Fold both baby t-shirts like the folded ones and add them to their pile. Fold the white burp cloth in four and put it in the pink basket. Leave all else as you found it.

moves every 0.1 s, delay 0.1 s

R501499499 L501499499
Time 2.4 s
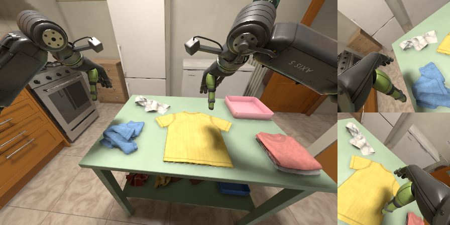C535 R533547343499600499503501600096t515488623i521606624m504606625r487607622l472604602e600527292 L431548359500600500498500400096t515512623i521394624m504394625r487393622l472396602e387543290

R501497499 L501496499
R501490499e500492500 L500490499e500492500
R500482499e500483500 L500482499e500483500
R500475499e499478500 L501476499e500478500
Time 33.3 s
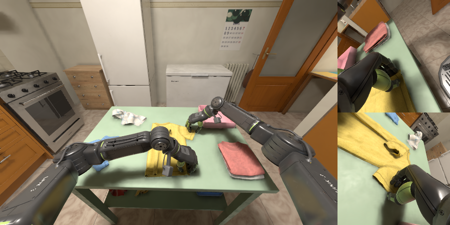C535 R536622376499600501402499518020t515528624i521563625m504563625r487565621l472565609e587571304 L518622317500600500400500492017t514470624i521438626m504438625r488437622l472435609e421586306

Rt500504500i500495500m500495500l500494500 Li500506500m500505500r500505500l500505500
Rt500504500i500495500m500495500r500495500l501494500 Lt501496500i500506500m500505500r500506500l501505500
Rt500504500i500495500m500495500r500495500l501494500 Lt500495500i500506500m500505500r500506500l501505500
Rt500504500i500495500m500495500r500495500l500494500 Lt500494500i500506500m500505500r500506500l500505500
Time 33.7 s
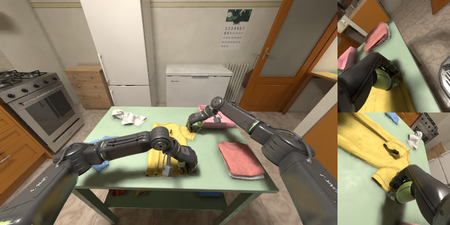C535 R536622376499600501402499518011t515532624i521558626m504557625r487559621l472558609e587571304 L518622317500600500400500492007t515467625i521445626m504444625r488444622l472442609e421586306

Rt500504500i500494500m500495500r500495500l500495500 Lt500494500i500507499m500505500r500506500l500504500
R502503499t500505500i500494500m500495500r500495500l500494500 Lt501493499i500507498m500506499r500506499l500505500
Rt500505500i500494499m500495500r500495500 Lt501497499m500506499l500505500
Rt500505500i500494499m500495500r500495500 Lt502488497i499506498m500502499l500505500
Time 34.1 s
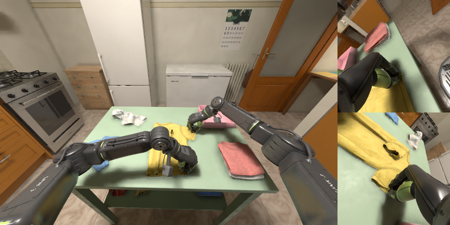C535 R536622376499600501402499518001t515536625i521551626m504552625r487553622l472551610e587571305 L518622317500600500400500492000t514465625i521450626m504449626r487451622l472447609e421586306

Rt500506500m500496500r500495500 Lt503473489i498514494m501505496
Rt500507500m500497500 L499501499t506459479i497521489m501509494r500501500
Rt500508499 Lt507456475i498525487m501511493
R501503499t500510499m500499500 L500502499m501511494
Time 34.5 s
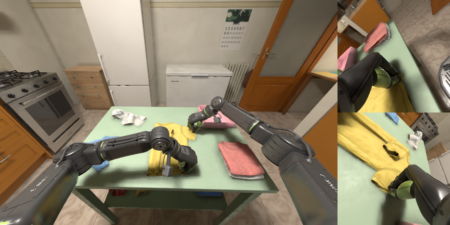C535 R536622376500600501402499518000t515538626i521547625m504548626r487547622l472549609e587571305 L518622317500600500400500492000t514462625i520449626m504450625r487453621l472451609e421586306

R501503499t500513495i500496498m501496498 L500502499
R501502499t502528487i499487494m501492495
Rt505544477i497479489m502488493
R501502499t506548474i498478488m502487492
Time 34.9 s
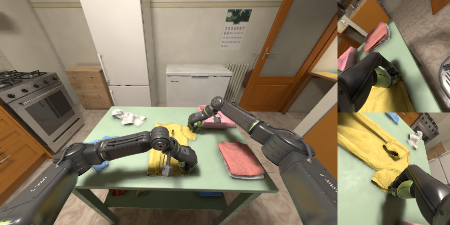C535 R536622376500600500402500518000t514539626i519546624m503548625r487547622l472549609e587571305 L518622317500600500400500492000t516461625i522448626m507449625r487453621l472451609e421586306

Rm503488493
hold
R500502499t508543475i497478488
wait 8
R500497499500500499500 L499501498500500498500
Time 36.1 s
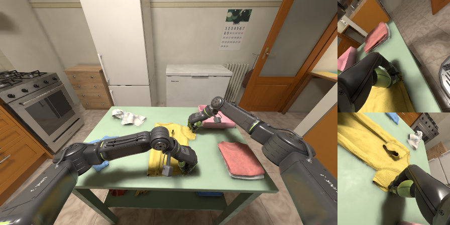C535 R536622376500600501402500518000t513544625i521547625m502549626r487547622l472549609e587571304 L518622317500600500400500492000t516461625i522448626m508449625r487453621l472451609e421586306

R498492499501500498500 L498500498500500496500
R495484499501500497500 L497497499500500494500
R492477498501501496500 L497495499501500493500
R488475498502500496500 L496494498501500493500
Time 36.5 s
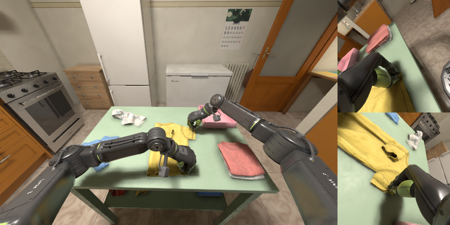C535 R535618375503600501402503518000t513545625i521548625m502549626r487547622l472549609e587569304 L517621317507600500401507492000t516461625i522448626m508449625r487453621l472451609e418588304

R485478498502500496500 L495493498501500493500
R482480499501500496500 L494494499500500492500
R481483499501500496500 L494495499500500492500
R479484499502500497500 L494495499500500493500
